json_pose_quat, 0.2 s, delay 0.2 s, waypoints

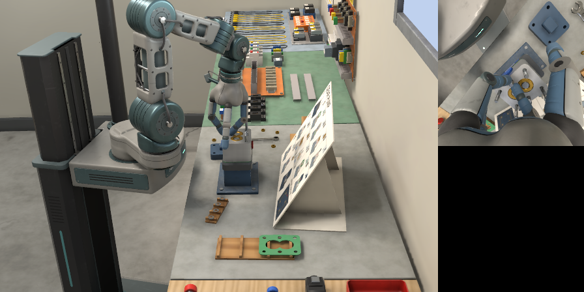R 312 110 968, -11 -1 -99, 97 22 -11, 5, tips 0 -11 157, 97 0 156, 0 13 157, -97 0 156. Base. Camera 767 -1436 1713, -27 86 -44, 96 27 -5
{"arm": {"position": [0.312, 0.110, 0.968], "rotation": [0.039, -0.625, -0.779, 0.041], "gripper": 0.005, "thumb": [0.000, -0.011, 0.157], "index": [0.097, 0.000, 0.156], "middle": [0.000, 0.013, 0.157], "ring": [-0.097, 0.000, 0.156]}, "base": [0.000, 0.000, 0.000]}

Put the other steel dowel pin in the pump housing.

{"arm": {"position": [0.312, 0.110, 0.969], "rotation": [0.039, -0.625, -0.778, 0.040], "gripper": 0.007, "thumb": [0.000, -0.013, 0.157], "middle": [0.000, 0.015, 0.157]}}
